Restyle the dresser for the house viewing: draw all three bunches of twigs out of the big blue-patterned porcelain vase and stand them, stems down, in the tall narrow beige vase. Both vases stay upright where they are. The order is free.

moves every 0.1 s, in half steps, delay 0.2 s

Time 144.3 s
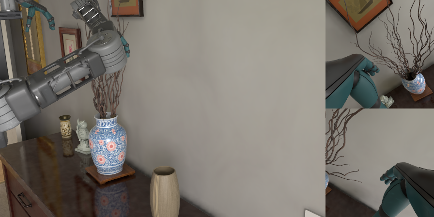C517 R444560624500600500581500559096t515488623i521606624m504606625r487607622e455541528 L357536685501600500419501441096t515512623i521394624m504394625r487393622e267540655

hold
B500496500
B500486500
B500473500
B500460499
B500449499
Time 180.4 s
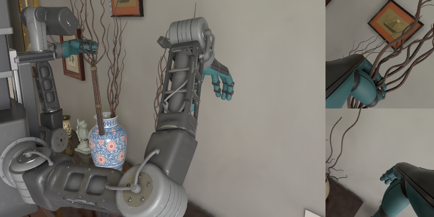C517 R522568489493598519571492570096t515488623i521606624m504606625r487607622e489586401 L427550635599508490490506401000t515462622i523451623m505451623r488451621e382639608

L552510442501538502500
L552510442501538502500
L554510441500538500500e504508491
L555510443500538500500e498506497
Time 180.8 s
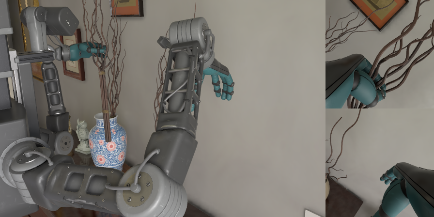C517 R522568489493598519571492570096t515488623i521606624m504606625r487607622e489586401 L438552622593509464463506407000t516462622i521450623m505451623r488451621e388641603

L557512446500538500500e501504495
L562510448500538500500e502502499
L567512452500538500500e509496495
L571512455500538500500e511492498
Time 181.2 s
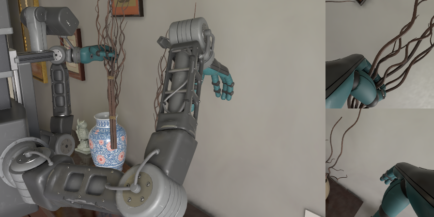C517 R522568489493598519571492570096t515488623i521606624m504606625r487607622e489586401 L449554609579510440439507421000t516462622i521450623m505451623r488451621e389642601

L577510458500538500500e513486502
L582512462500538500500e512478509
L587510466500536500500e522470506
L591510466500536500500e526462506
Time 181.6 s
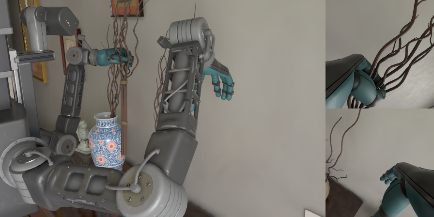C517 R522568489493598519571492570096t515488623i521606624m504606625r487607622e489586401 L464557598559510420419507441000t516462622i521450623m505451623r488451621e391640601

L592510468500536500500e531452505
L588512472500534500500e530446508
L578510476500528500500e530446504
L564508479500524500500e525448504
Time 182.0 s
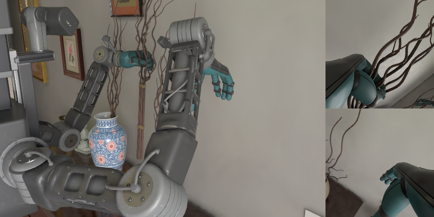C517 R522568489493598519571492570096t515488623i521606624m504606625r487607622e489586401 L482559590535511407406507466000t516462622i521450623m505451623r488451621e396632603

L547504485500518500500t504478491i499514493e520456502
L531504494500510500500e514470501
L516500495500504500500e506484499
hold
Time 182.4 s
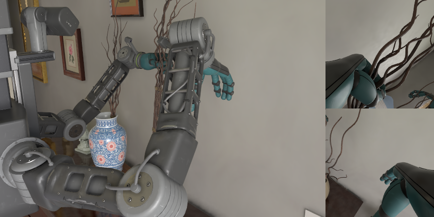C517 R522568489493598519571492570096t515488623i521606624m504606625r487607622e489586401 L495560586516511402401507484000t516462622i521450623m505451623r488451621e402622604

L500500500
hold
hold
hold
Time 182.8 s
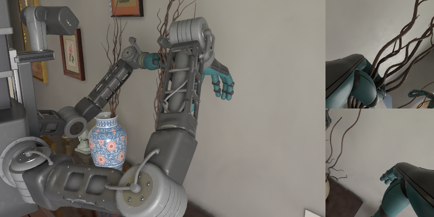C517 R522568489493598519571492570096t515488623i521606624m504606625r487607622e489586400 L497560585514511402401507486000t516462622i521451623m505451623r488451621e403619603

L502504496502502499500
L502508492502502496500e498502504
L505512488505504493500e494502506
L505514488505504493500e496502505
L505510488505504493500e500500500
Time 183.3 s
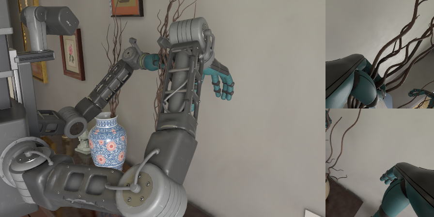C517 R522568489493598519571492570096t515488623i521606624m504606625r487607622e489586401 L497561584514512402401508487000t516462622i521451623m505451623r488451621e403620604

L504510491504502495500
hold
hold
hold
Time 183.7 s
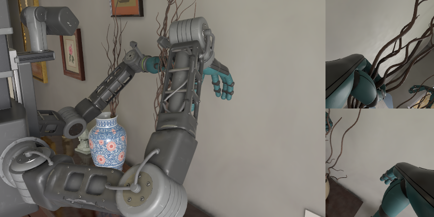C517 R522568489493598519571492570096t515488623i521606624m504606625r487607622e489586401 L498564582512515402401514490000t516462622i521451623m505451623r488451621e402620604

L497514499499500498500
L497532499501500497500
L497552499
L499562498
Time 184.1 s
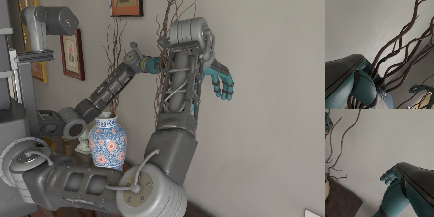C517 R522568489493598519571492570096t515488623i521606624m504606625r487607622e489586401 L498565582512515402402514490000t516462622i521451623m505451623r488451621e402621604

L501570497
L501572497
L501576497500502500500
L501582497
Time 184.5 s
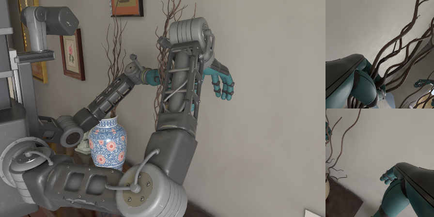C517 R522568489493598519571492570096t515488623i521606624m504606625r487607622e489586401 L498577582512515402402515490000t516462622i521451623m505451623r488451621e399630602

L501584497
L503584498498500501500
L507584500498500504500
L513584502499500505500
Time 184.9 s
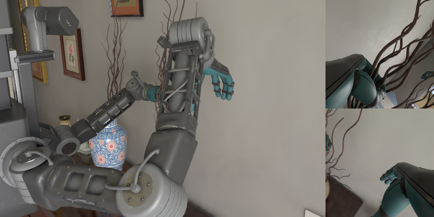C517 R522568489493598519571492570096t515488623i521606624m504606625r487607622e489586401 L498594581512515402402516491000t515462622i521451623m505451623r488451621e395639599

L513580502499500505500e485514502
L512576500e483510507
L507572505500500504500
L507562500
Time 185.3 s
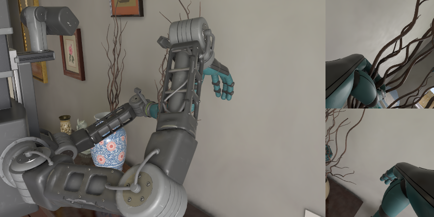C517 R522568488493598519571492570096t515488623i521606624m504606625r487607622e489586401 L500611581511514402401513491000t515462622i521451623m505451623r488451621e393644597

L504548500499500503500
L502538499
L500532500
L500526500
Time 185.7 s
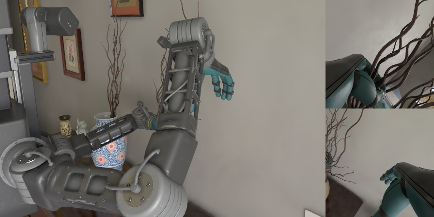C517 R522568489493598519571492570096t515488623i521606624m504606625r487607622e489586401 L502624582511514402401511491000t516462622i521451623m505451623r488451621e391646596

L500514500
hold
L497508499
hold
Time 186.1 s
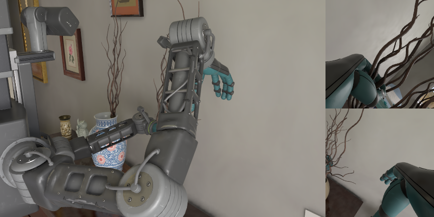C517 R522568489493598519571492570096t515488623i521606624m504606625r487607622e489586401 L502629582511514402401511491000t516462622i521451623m505451623r488451621e391648595

Lt502484494i499511495m500503499r501503499
Lt501494498i499504498m500501499r500501500
R500500500 Lt500501500i500499500m500499500r500499500
Lt499503500i499497500m500496500r500497500
Lt499505500i500495500m500494500r500496499
Lt498518502i501480502m500477502r498473501
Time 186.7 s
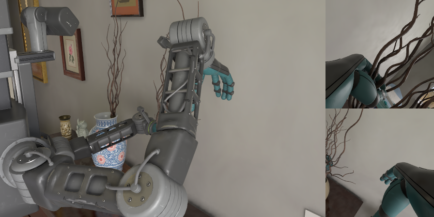C517 R523568489493598519571492570096t515488623i521606624m504606625r487607622e489586401 L502629582511514402401511491000t517464622i522449623m505451623r488450621e391648595

Lt498533501i499469502m500468502r500469500
Lt499530502i499467502m500467502r500468500
Lt500517500i499478500r501482500
Lt500505500m500490500r500490500
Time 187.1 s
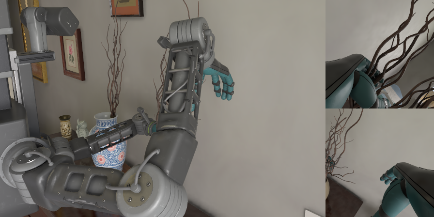C517 R522568489493598519571492570096t515488623i521606624m504606625r487607622e489586401 L502630582511514402401511491049t515488624i522424625m504423625r487422622e391648595

Li500497500r500496500
hold
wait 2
L506500515t500505500i500495500m500494500r500494500
L511500531
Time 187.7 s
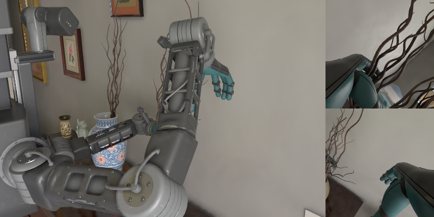C517 R522568489493598519571492570096t515488623i521606624m504606625r487607622e489586401 L502630582511514402401511491075t515498624i521409625m504409626r487408622e391648595

L515498547
L519500556
L522500561i500499500
L519498561502498499500
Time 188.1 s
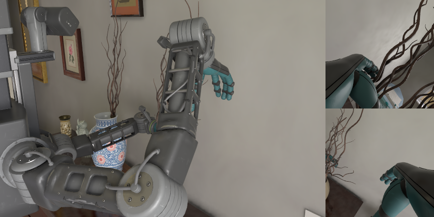C517 R522568489493598519571492570096t515488623i521606624m504606625r487607622e489586401 L504630587511514402401511491085t515503624i521404625m504403626r487403622e394644596

L502496556502490499500
L487496549500484500500
L466496533499476498500
L453490518499472498500
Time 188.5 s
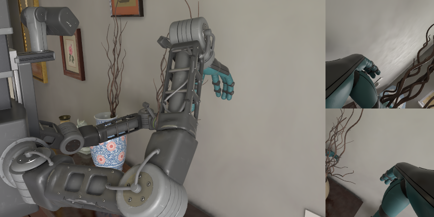C517 R523568489493598519571492570096t515488623i521606624m504606625r487607622e489586401 L507629600513514402401512488086t515503624i521403625m504403626r487402622e400634598

L439490507499468498500
L435486507498466497500e387568505
L431486508498464497500
L429486509498464497500
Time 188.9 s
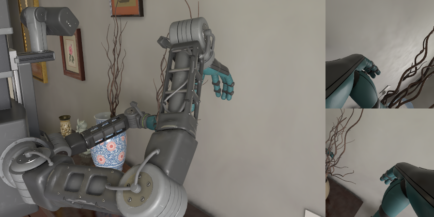C517 R522568489493598519571492570096t515488623i521606624m504606625r487607622e489586401 L499627605532513406406512469086t515503624i521403625m504403626r487402622e384648600

L431486508498464497500
L434484510498464497500
L438484513498464497500
L442484515498464497500
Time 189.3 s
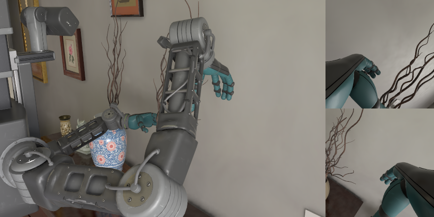C517 R522568489493598519571492570096t515488623i521606624m504606625r487607622e489586401 L485625608557511418418514445086t515503624i521403625m504403626r487402622e360658600

L446486515498464497500
L449486516498464497500
L453484518497464495500
L458484519497464495500
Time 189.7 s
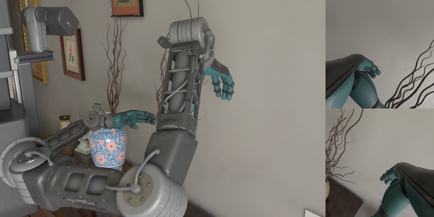C517 R522568489493598519571492570096t515488623i521606624m504606625r487607622e489586401 L473622611577509436436514425086t515503624i521403625m504403626r487402622e341659599

L463486524498462497500
L466486529499462498500
L467486531499462498500
L470486531498462497500
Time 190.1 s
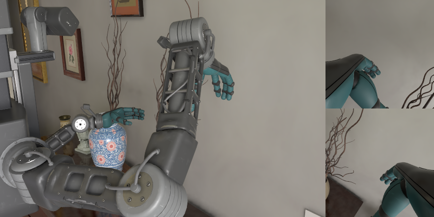C517 R522568489493598519571492570096t515488623i521606624m504606625r487607622e489586401 L464618617591505459459514410086t515503624i521403625m504403626r487402622e338668585

L471488530498462497500e543526427
L471488530499462498500e536516442
L471486530499462498500e534512451
L471484530498462497500e537508456
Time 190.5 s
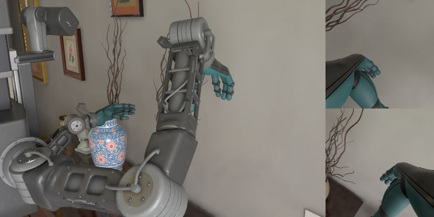C517 R522568489493598519571492570096t515488623i521606624m504606625r487607622e489586401 L457615624599503486486513402086t515503624i521403625m504403626r487402622e346675569

L473486529499462498500e537506460
L473486529499462498500e538504466
L474486531499462498500e540502470
L472486532498462497500e540498477
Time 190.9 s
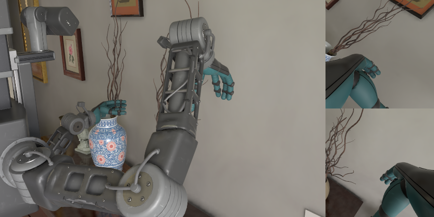C517 R522568489493598519571492570096t515488623i521606624m504606625r487607622e489586401 L450612632599501513513512402086t515503624i521403625m504403626r487402622e353677560

L472484532498462497500e538496483
L472484532499462498500e537496492
L475486533499462498500e538494501
L479486535499462498500e535492512
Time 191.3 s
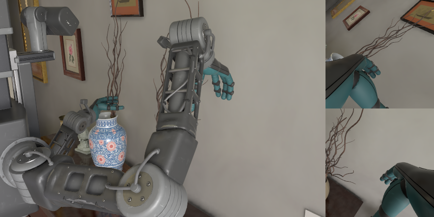C517 R522568489493598519571492570096t515488623i521606624m504606625r487607622e489586401 L444609640592499540540509409086t515503624i521403625m504403626r487402622e361677555

L481484539498462497500e535488524
L484484541499462498500e534486536
L485486543499462498500e535484545
L489486545499462498500e534480552
